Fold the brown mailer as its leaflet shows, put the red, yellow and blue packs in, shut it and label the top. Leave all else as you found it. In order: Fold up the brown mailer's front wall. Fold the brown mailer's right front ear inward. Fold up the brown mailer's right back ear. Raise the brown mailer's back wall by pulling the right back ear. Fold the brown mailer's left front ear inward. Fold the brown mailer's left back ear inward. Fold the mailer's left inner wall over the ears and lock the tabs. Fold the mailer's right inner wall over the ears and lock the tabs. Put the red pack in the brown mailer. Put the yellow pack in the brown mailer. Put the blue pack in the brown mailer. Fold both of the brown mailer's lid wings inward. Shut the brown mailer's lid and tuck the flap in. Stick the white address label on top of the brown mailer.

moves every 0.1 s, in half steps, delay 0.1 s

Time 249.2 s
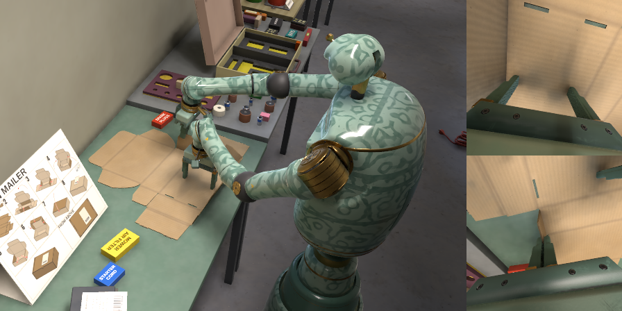C538 R488814675487599505459499409002e567749672 L506829631500600500410500543097e541776568

R511494495
R525488489 L503534496
R537486486
R544488483
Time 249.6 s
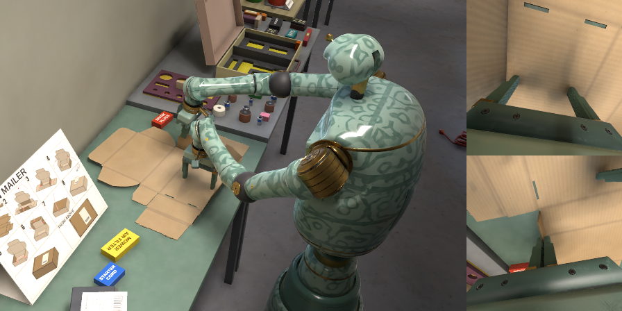C538 R491813673484598507458500409003e571751678 L506829631500600500410500543097e541776568

R548492480
R552500478
R553508475
R551516476
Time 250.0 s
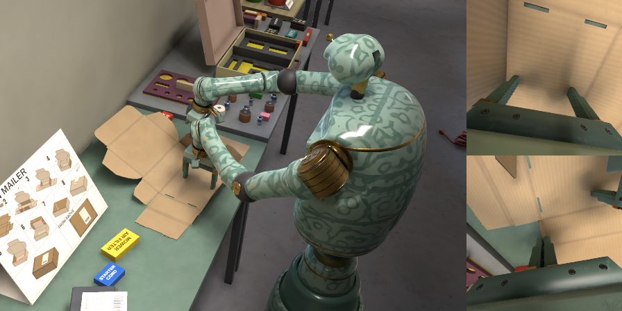C538 R499810670483598508457500410003e579752686 L507829631500600500410500544097e541776568

R550522478
R548530478
R546536480497498490500
R542542481
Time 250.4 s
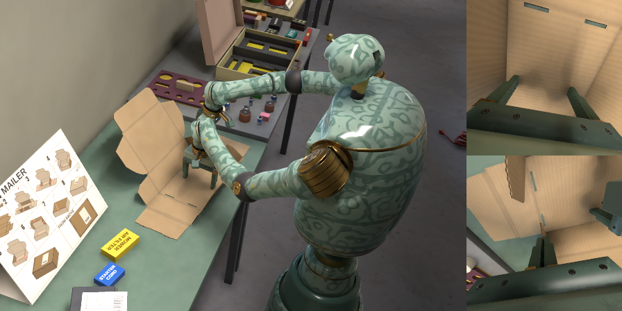C538 R508812666483598507458499409003e584755690 L507829631500600500410500544097e541776568

R535544486
R529546488
R521546491
R515544494
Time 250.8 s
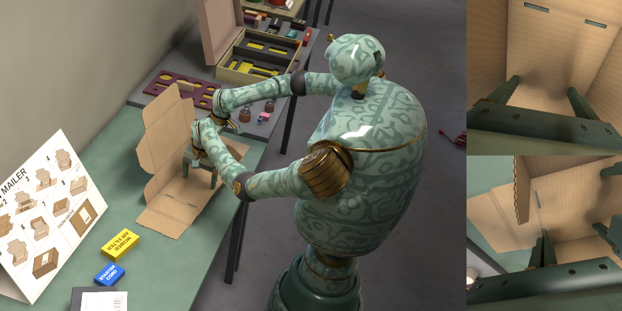C538 R514817663484598507458499409003e588758691 L507829631500600500410500544097e541776568

R512540497
hold
R500524502
hold
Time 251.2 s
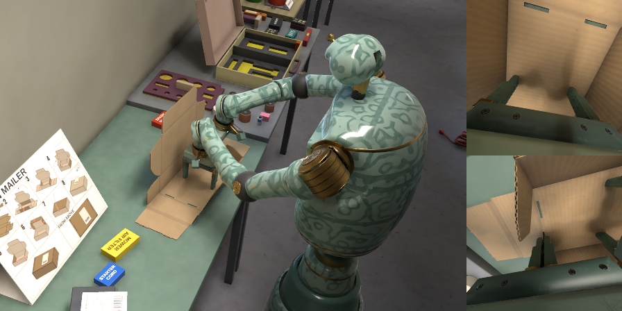C538 R516821662484599507458500409002e589759691 L507829631500600500410500544097e541776568

hold
Le492504487
Le478498481
L502532496e467492478
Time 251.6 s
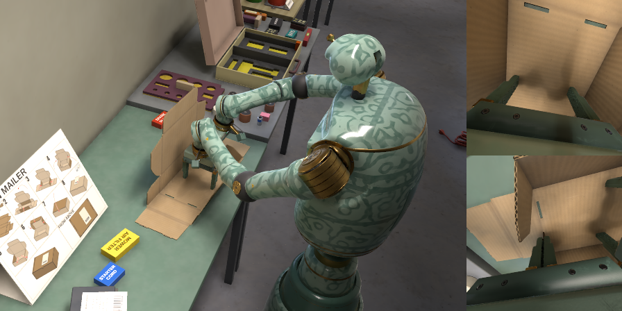C538 R516821662485599507458500409002e589759691 L507829631500600500410500544097e539775567

Le465488478
Le465484480
L500532496e466482482
Le468478486
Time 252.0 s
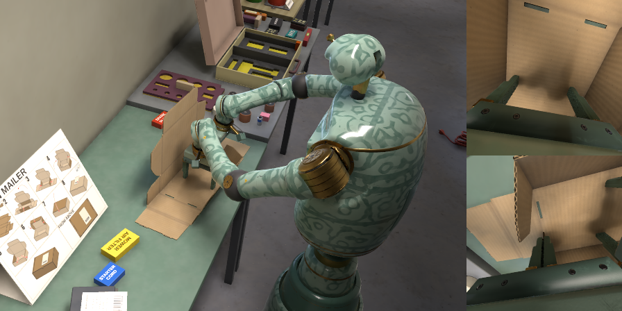C538 R516821662485599507458500409002e589759691 L507829631500600500410500544097e531771563

Le475480489
L499532494498498500500
hold
hold
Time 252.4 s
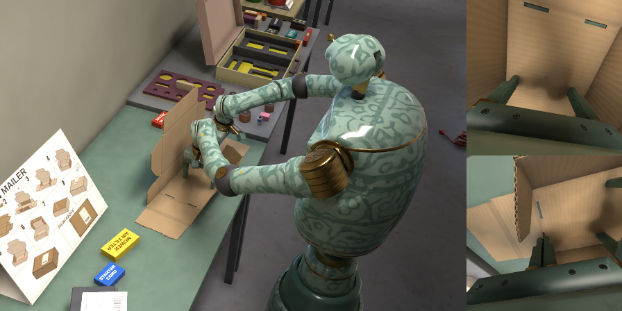C538 R516821662485599507458500409002e589759691 L507829631500600500410500544097e526767562

L500516496
L498500496
R497522504 L499476494
R498524502 L501450492500498500512
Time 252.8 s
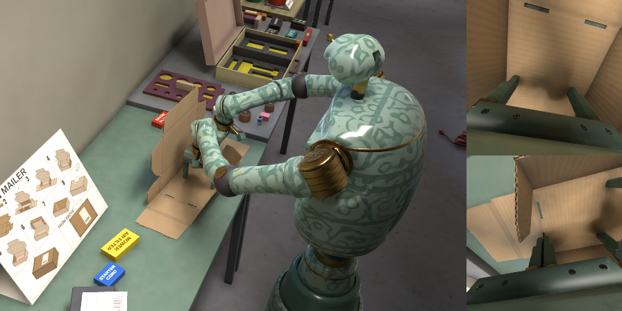C538 R516821662485599507458500409002e589759691 L507829631500600499410500544097e525767561

L502424486
L499414478
L493420457e458472453
L492436436
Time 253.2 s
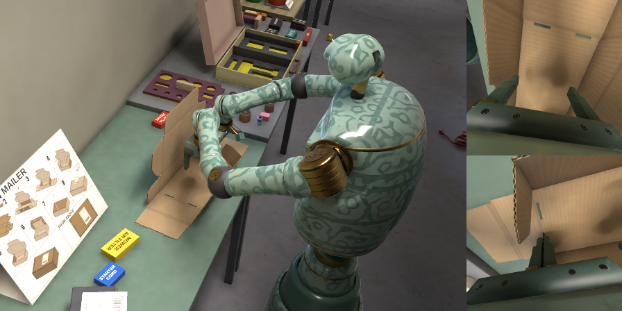C538 R516821662485599506458500409002e588759690 L507813627499600500410499543110e519763554

L506464419
L522490417
L521506443498498496500
L508514479498496496500
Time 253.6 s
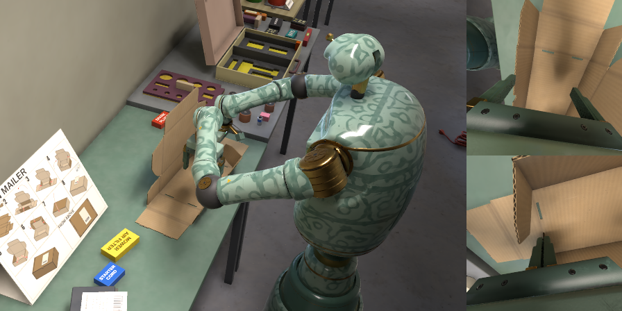C538 R516821662485599506458500409002e589759690 L510806611499600501410499543109e514763538

L500536496
L493554489
L479550458
L461534428e504522431
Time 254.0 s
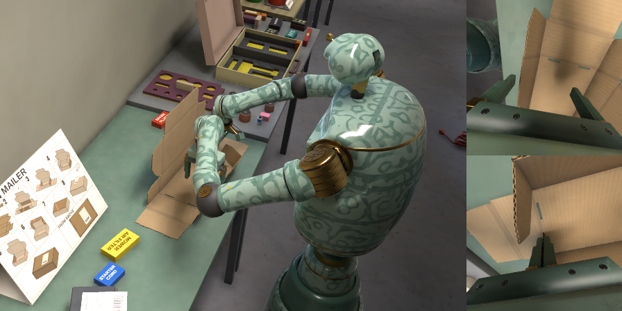C538 R516821662485599506458500409002e588759690 L510814608500600500409500542109e516767535

L447522410e502512417
L441516414e501504423
L442510453
L447506496
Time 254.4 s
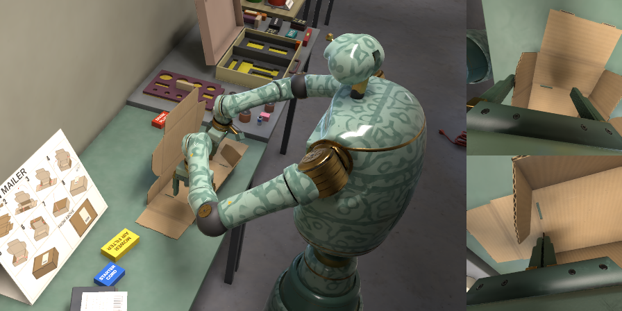C538 R516821662485599506458500409002e588759690 L499818591500600500409500542110e516768521

L450504536
L457502560
L483502575
L505500574502500500500
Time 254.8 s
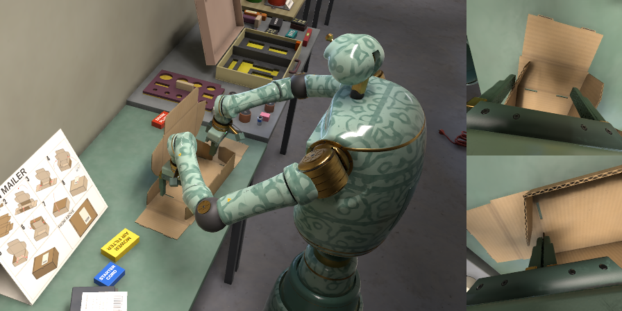C538 R516821662485599507458500409002e588759690 L490818598501600499409501542110e515767533

L500500518514500496500
L478500452525498491500
L459500412531498486500
L456500415530500484500
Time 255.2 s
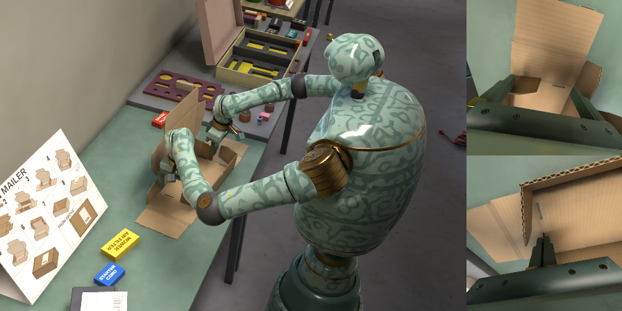C538 R516821662485599506458500409002e589759690 L488818597505599510409500542109e516768523

L452500433529500486500
L450502452527500487500
L465502474517500492500
hold
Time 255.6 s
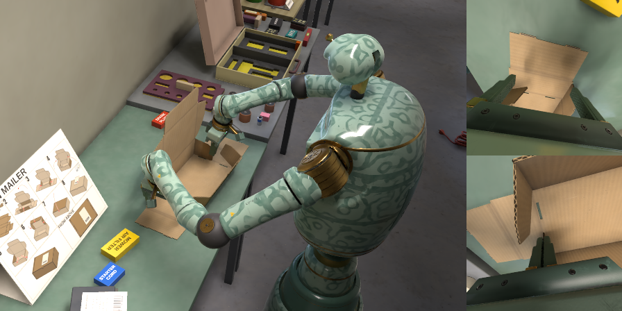C538 R516821662485599506458500409002e588759690 L479818584515594530409501542109e517768512

R504524502 L498502500
hold
hold
hold
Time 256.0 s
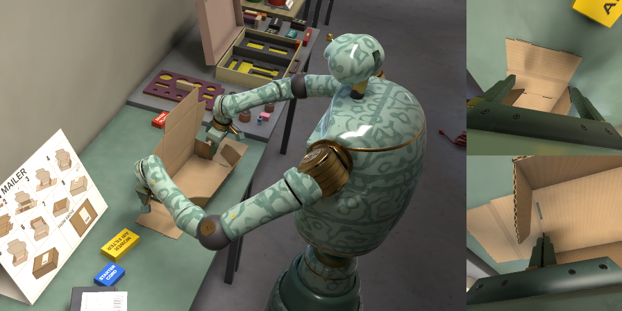C538 R516821662485599506458500409002e588759690 L479818583515594531409500542109e517768511

L497502504
hold
hold
L498502502
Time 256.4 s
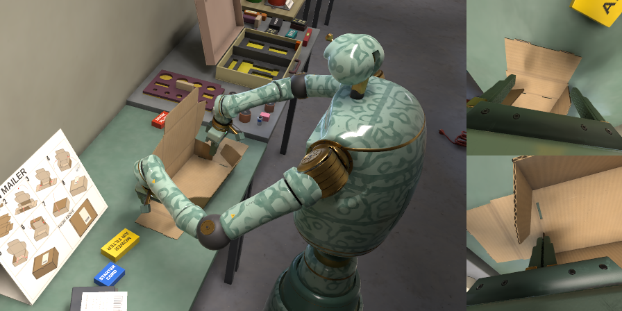C538 R516821662485599506458500409002e588759690 L478818584515594531409500542109e517768512

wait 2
L476502515
L457502531
L475500547
L512500551498500500500
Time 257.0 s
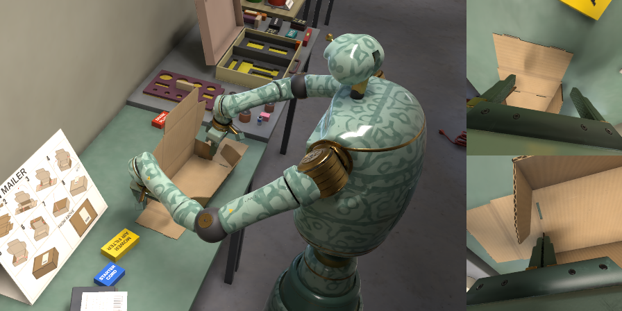C538 R516821662485599506458500409002e589759690 L473818589515594531409501542109e515767520

L548500531491498505500
L568500512483500508500
L569504522475500511500e508510513
L559504553471500514500e501502560
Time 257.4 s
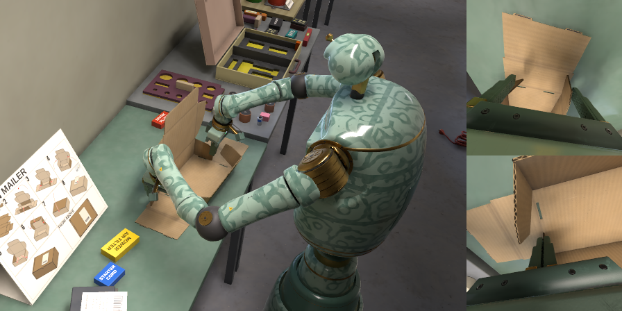C538 R516821662485599506458500409002e589759690 L485818594510597520409500542110e516769521

L550502583467500514500e498492601
L543502593467502514500
L544502597479502509500
L550498597
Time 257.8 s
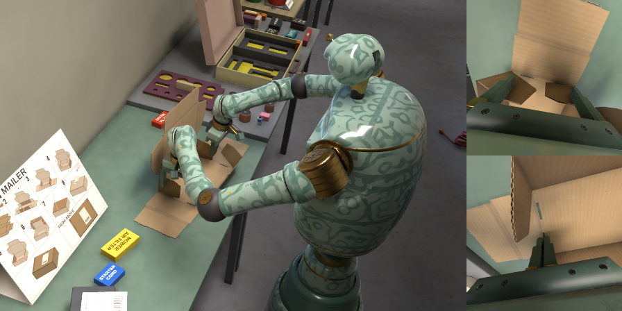C538 R516821663485599507458500409002e589759690 L494819610500600500409500541109e517766542

L528478551500502500500
L506456501500496500460
L488440463500470500460
L479438446500442500460
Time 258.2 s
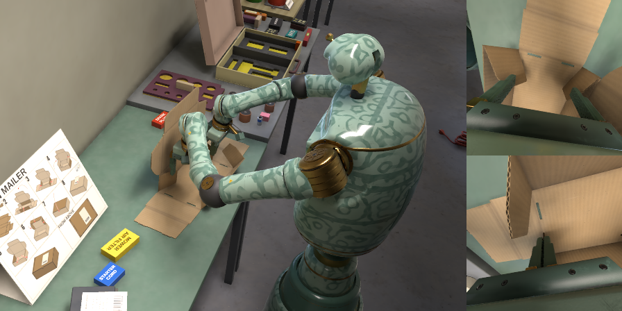C538 R516821663485599507458500409002e589759690 L498811614500600499406500534080e515763544

L471458429500422500460
L466482415500416498460
L461498408500414498460
L459506408500414498500
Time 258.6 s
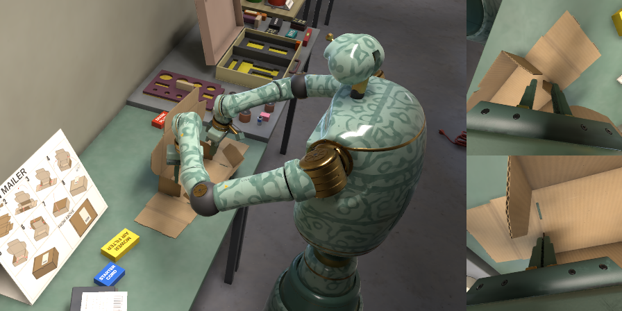C538 R516821663485599507458500409002e589759690 L491805597500600500403500478000e510759528

L455514411500416498500e501498421
L452520415500416498500
L448526420500416500500
L447534424498420500500
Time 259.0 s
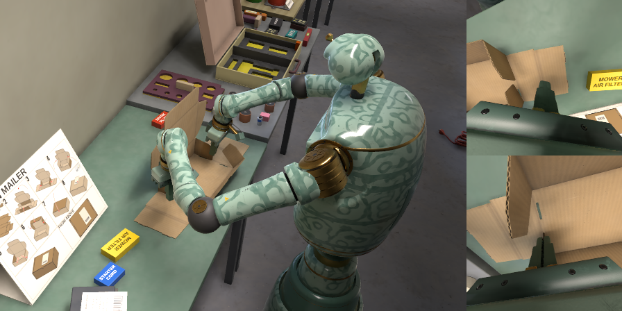C538 R516821663485599507458500409002e589759690 L482809579500600501433501426000e511758513

L449548430498440500500
L454562437500466500500
L471566461500486500500
L486562484
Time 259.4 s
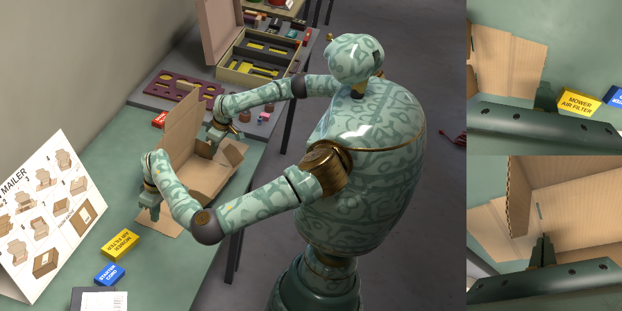C538 R516821663485599507458500409002e589759690 L474820567501600501459501409000e514761507

L496540500
hold
hold
hold
hold
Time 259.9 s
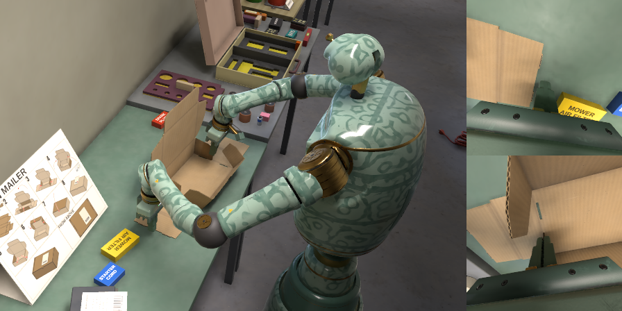C538 R516821663485599507458500409002e588759690 L473825567501600500458501409000e515763508

L497514508
L495526513500502502500
L497526510
L497516504
L498512502
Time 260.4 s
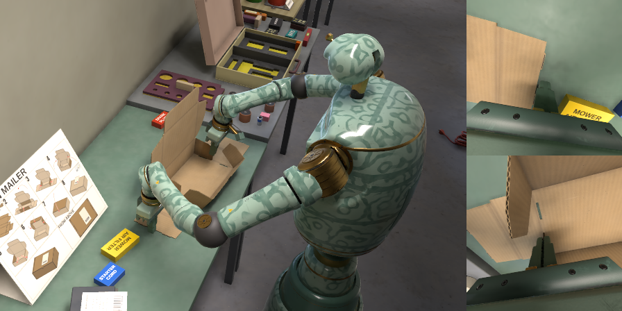C538 R516821663485599507458500409002e588759690 L473829568500600500457500410000e515765510

L498510502
L498508502
hold
L498504500
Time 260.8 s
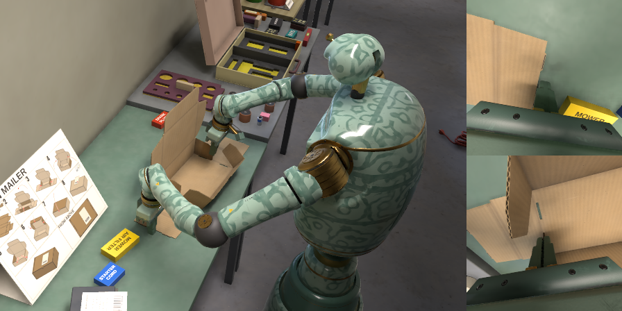C538 R516821663485599507458500409002e588759690 L473830568500600500457500410000e515765510

hold
L498504502
L501502508
L506500515
L506500517
L504498516500500500500
L506492515
